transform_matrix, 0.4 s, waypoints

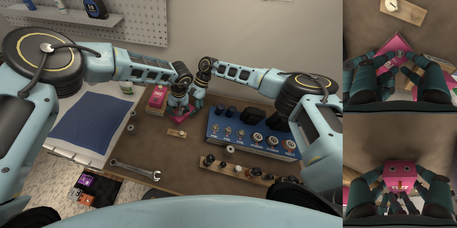R 503 -123 31, -29 35 -89, -77 -64 0, 54, tips 19 -35 130, 19 35 131, -19 35 131, -19 -35 131. L 476 -66 59, 8 -1 -100, 4 100 0, 20, tips 19 19 130, 19 -18 130, -19 -10 128, -19 9 128. Base. Camera 126 -8 551, 56 -5 -83, -9 -100 0
right matrix: 0.565 -0.772 -0.290 0.503 -0.687 -0.635 0.354 -0.123 -0.457 -0.001 -0.889 0.031; gripper: 0.054; thumb: 0.019 -0.035 0.130; index: 0.019 0.035 0.131; middle: -0.019 0.035 0.131; ring: -0.019 -0.035 0.131
left matrix: -0.995 0.044 0.084 0.476 0.044 0.999 -0.006 -0.066 -0.084 -0.002 -0.996 0.059; gripper: 0.020; thumb: 0.019 0.019 0.130; index: 0.019 -0.018 0.130; middle: -0.019 -0.010 0.128; ring: -0.019 0.009 0.128
base: 0.000 0.000 0.000

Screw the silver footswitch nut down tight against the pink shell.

right matrix: 0.567 -0.773 -0.286 0.504 -0.687 -0.634 0.353 -0.124 -0.454 -0.004 -0.891 0.032; gripper: 0.039; thumb: 0.019 -0.020 0.127; index: 0.019 0.012 0.126; middle: -0.019 0.011 0.125; ring: -0.019 -0.012 0.126
left matrix: -0.995 0.046 0.087 0.476 0.045 0.999 -0.008 -0.067 -0.088 -0.004 -0.996 0.069; gripper: 0.021; index: 0.019 -0.018 0.131; middle: -0.019 -0.017 0.130; ring: -0.019 0.018 0.130
